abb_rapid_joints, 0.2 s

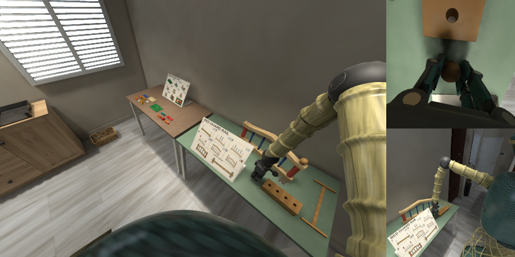R joints 112 4 3 103 -25 -10 -28, 680 -233 43, 0 0 -100, -76 65 0, 34. Torso joints 790. Base. Camera 129 28 884, 69 26 -68, 35 -94 0
MoveAbsJ [112.4,4.5,2.7,103.1,-25.0,-10.0,-27.6], vmax, fine, tool0;
g_MoveTo 33.6;
Set_torso [789.8];
Set_base [0.0,0.0,0.0];

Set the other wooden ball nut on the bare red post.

MoveAbsJ [115.9,5.6,3.3,104.6,-26.1,-12.4,-29.2], vmax, fine, tool0;
g_MoveTo 0.0;
